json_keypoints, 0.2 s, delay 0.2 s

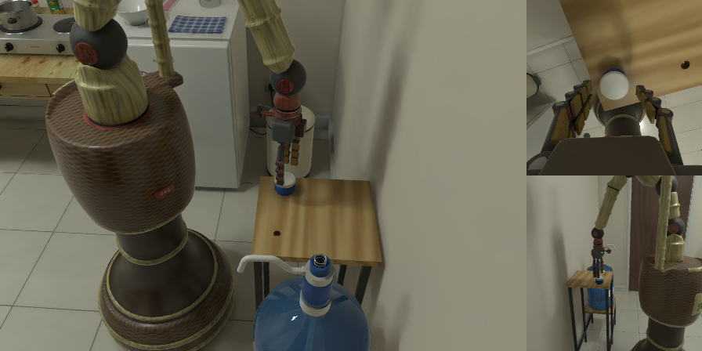R 401 269 78, 0 -1 -100, 49 -87 1, 76. Base. Camera 1001 -329 853, -55 48 -69, 66 75 -1
{"arm": {"points": [400.7, 269.7, 198.0, 377.5, 311.0, 77.8, 424.3, 227.1, 78.3]}, "base": [0.0, 0.0, 0.000]}

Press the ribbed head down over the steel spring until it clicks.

{"arm": {"points": [400.2, 269.4, 196.4, 377.1, 311.1, 76.3, 423.9, 227.3, 76.6]}, "base": [0.2, 0.1, 0.000]}
